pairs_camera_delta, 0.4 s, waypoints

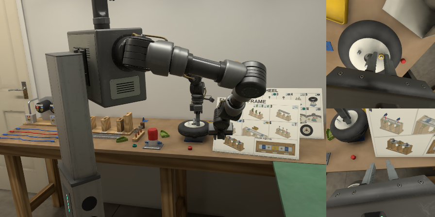R 280 143 1410, 12 49 86, 99 -1 -13, 30. L 203 84 1654, 5 96 26, -5 27 -96, 20. Base. Camera 1444, -5 -96 -27

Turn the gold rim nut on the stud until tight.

R: position x=+0 y=+0 z=+0 | L: position x=+0 y=+0 z=-1 rotation rx=-1.5 ry=-37.2 rz=-10.0 | base forward=+0 left=+0 turn_left=+0.0
